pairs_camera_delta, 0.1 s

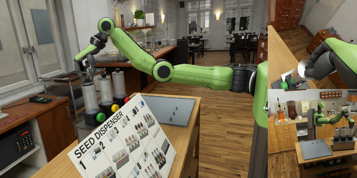R -194 -45 780, 8 97 23, -100 9 -3, 10, tips 20 28 125, 24 56 126, 7 51 124, -10 43 56. Base. Camera 519, -8 -95 -30

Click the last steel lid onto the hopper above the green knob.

position x=+1 y=+6 z=+1 rotation rx=+0.1 ry=+1.4 rz=+0.4 grip=-10 thumb thumb_x=+0 thumb_y=+22 thumb_z=-7 index index_x=-3 index_y=-16 index_z=-7 middle middle_x=+0 middle_y=-1 middle_z=-1 ring ring_x=+0 ring_y=+0 ring_z=+0 | base forward=+0 left=+0 turn_left=+0.0
